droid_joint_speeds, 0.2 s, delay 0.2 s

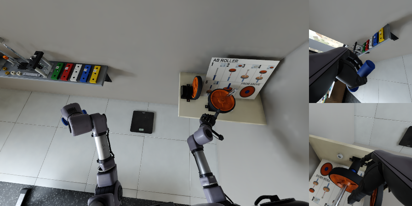R joints -21 2 98 -52 -47 -108, 376 -423 133, 71 -71 3, 0 -4 -100, 70, tips 15 -12 123, 26 104 125, 5 43 79, -11 41 71, -27 36 67. L joints 2 -3 113 -38 -75 9, 464 369 247, 1 45 -89, -93 -33 -18, 26, tips 15 -26 124, 22 -67 125, 5 -67 125, -12 -43 56, -28 -40 51. Torso joints 592. Base. Camera 216 -9 879, 37 -6 -93, -17 -99 0

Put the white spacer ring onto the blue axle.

[-0.02, 0.00, 0.04, 0.04, -0.03, 0.02, 0.32, -0.001, 0.036, 0.003, -0.004, -0.026, 0.005, 0.000, 0.000, 0.000, 0.000, 0.000, 0.000, -0.001, 0.003, -0.012, 0.00, 0.00, 0.00, 0.00, 0.00, 0.00, 0.89, 0.000, 0.000, 0.000, 0.000, 0.000, 0.000, 0.000, 0.000, 0.000, 0.000, 0.000, 0.000, 0.000, 0.000, 0.000, 0.000, 0.000, 0.000, 0.00]
